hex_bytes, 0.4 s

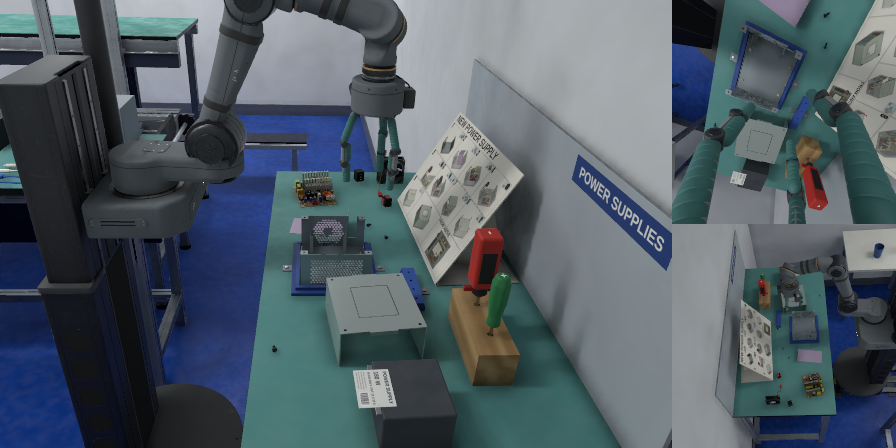R 87 447 1022, 0 100 0, 37 0 93, 90. Base. Camera 688, 1 48 88, 100 -3 0

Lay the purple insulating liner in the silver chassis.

A51B48AD37FD7ECE3BBEB800800800
